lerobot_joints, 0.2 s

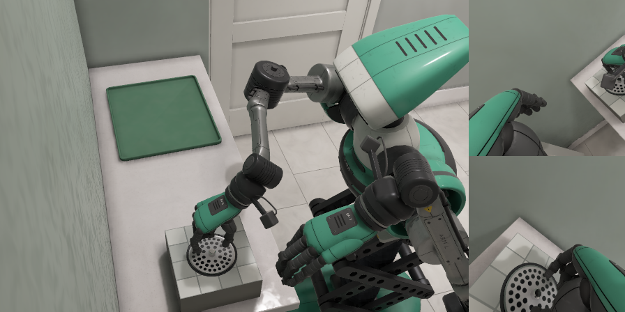R joints 121 -9 -89 70 -109 83 -105, 540 196 108, 1 1 -100, 100 10 1, 29, tips 15 16 124, 15 77 125, 7 44 69, -10 41 61, -22 40 54. L joints 151 78 -79 99 96 -111 22, 401 398 325, 0 0 -100, -100 0 0, 96, tips 15 12 123, 21 -106 124, 4 -106 125, -13 -107 122, -28 -104 102. Torso joints 162. Base. Camera 648 807 1014, -16 -69 -71, -98 19 4
{"right_j1.pos": 121.4, "right_j2.pos": -8.8, "right_j3.pos": -89.0, "right_j4.pos": 69.6, "right_j5.pos": -108.8, "right_j6.pos": 83.2, "right_j7.pos": -105.3, "right_grip.pos": 31, "right_thumb_x.pos": 14.8, "right_thumb_y.pos": 16.1, "right_thumb_z.pos": 124.4, "right_index_x.pos": 15.2, "right_index_y.pos": 76.8, "right_index_z.pos": 125.3, "right_middle_x.pos": 6.6, "right_middle_y.pos": 44.2, "right_middle_z.pos": 68.9, "right_ring_x.pos": -9.9, "right_ring_y.pos": 41.2, "right_ring_z.pos": 60.7, "right_little_x.pos": -22.1, "right_little_y.pos": 39.8, "right_little_z.pos": 54.3, "left_j1.pos": 150.6, "left_j2.pos": 78.2, "left_j3.pos": -78.7, "left_j4.pos": 99.3, "left_j5.pos": 95.8, "left_j6.pos": -110.7, "left_j7.pos": 22.3, "left_grip.pos": 100, "left_thumb_x.pos": 15.1, "left_thumb_y.pos": 12.0, "left_thumb_z.pos": 123.1, "left_index_x.pos": 21.1, "left_index_y.pos": -105.7, "left_index_z.pos": 124.2, "left_middle_x.pos": 4.0, "left_middle_y.pos": -106.2, "left_middle_z.pos": 125.3, "left_ring_x.pos": -12.5, "left_ring_y.pos": -106.9, "left_ring_z.pos": 121.5, "left_little_x.pos": -28.1, "left_little_y.pos": -104.4, "left_little_z.pos": 102.2, "t1.pos": 161.5, "forward.pos": 0.0, "left.pos": 0.0, "turn_left.pos": 0.0}

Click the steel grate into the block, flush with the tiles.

{"right_j1.pos": 124.9, "right_j2.pos": -9.4, "right_j3.pos": -86.1, "right_j4.pos": 68.0, "right_j5.pos": -106.3, "right_j6.pos": 86.1, "right_j7.pos": -107.3, "right_grip.pos": 33, "right_thumb_x.pos": 14.9, "right_thumb_y.pos": 13.7, "right_thumb_z.pos": 124.3, "right_index_x.pos": 15.2, "right_index_y.pos": 78.8, "right_index_z.pos": 125.2, "right_middle_x.pos": 6.6, "right_middle_y.pos": 43.4, "right_middle_z.pos": 73.7, "right_ring_x.pos": -9.9, "right_ring_y.pos": 39.2, "right_ring_z.pos": 64.6, "right_little_x.pos": -20.7, "right_little_y.pos": 39.6, "right_little_z.pos": 58.2, "left_j1.pos": 150.6, "left_j2.pos": 78.3, "left_j3.pos": -78.6, "left_j4.pos": 99.3, "left_j5.pos": 95.8, "left_j6.pos": -110.7, "left_j7.pos": 22.4, "left_grip.pos": 100, "left_thumb_x.pos": 15.1, "left_thumb_y.pos": 12.0, "left_thumb_z.pos": 123.1, "left_index_x.pos": 21.1, "left_index_y.pos": -105.7, "left_index_z.pos": 124.2, "left_middle_x.pos": 4.0, "left_middle_y.pos": -106.2, "left_middle_z.pos": 125.3, "left_ring_x.pos": -12.5, "left_ring_y.pos": -106.9, "left_ring_z.pos": 121.5, "left_little_x.pos": -28.1, "left_little_y.pos": -104.4, "left_little_z.pos": 102.2, "t1.pos": 161.6, "forward.pos": 0.0, "left.pos": 0.0, "turn_left.pos": 0.0}
